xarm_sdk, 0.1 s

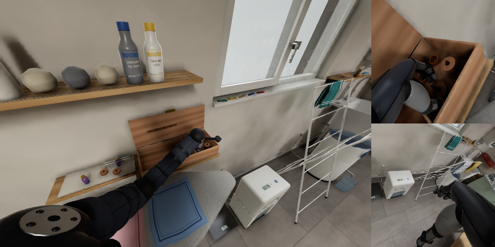R 334 -511 1442, 0 0 -100, 100 0 0, 96, tips 15 -12 123, 21 106 124, 4 106 125, -13 107 122, -28 104 102. L 658 207 1021, 4 2 -100, -94 -33 -4, 42, tips 14 -18 124, 24 -76 126, 6 -76 125, -10 -41 66, -21 -39 59. Base. Head 26 34. Camera 130 38 1581, 74 36 -56, 44 -90 0
right.set_servo_cartesian([334.4, -511.3, 1441.6, -180.0, 0.0, 90.0])
right.set_gripper_position(850)
right.move_thumb(14.9, -12.0, 123.1)
right.move_index(21.1, 105.6, 124.2)
right.move_middle(3.9, 106.3, 125.3)
right.move_ring(-12.5, 106.7, 121.6)
right.move_little(-28.2, 104.4, 102.2)
left.set_servo_cartesian([657.9, 207.0, 1021.3, -177.8, 0.2, -70.4])
left.set_gripper_position(376)
left.move_thumb(14.4, -18.3, 124.3)
left.move_index(24.0, -75.9, 125.6)
left.move_middle(6.2, -75.7, 125.5)
left.move_ring(-9.8, -40.6, 65.6)
left.move_little(-21.4, -38.8, 58.9)
base.move(0.0, 0.0, 0.0)
head.move(25.8, 34.3)

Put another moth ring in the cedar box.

right.set_servo_cartesian([334.4, -511.1, 1441.7, -180.0, 0.0, 90.0])
left.set_servo_cartesian([658.1, 206.8, 1031.7, -177.8, 0.2, -70.5])
left.set_gripper_position(392)
left.move_thumb(14.5, -18.1, 124.3)
left.move_middle(6.2, -76.2, 125.5)
left.move_ring(-9.8, -40.6, 65.9)
left.move_little(-20.9, -38.9, 58.7)
base.move(0.0, 0.1, 0.0)
head.move(25.7, 34.4)
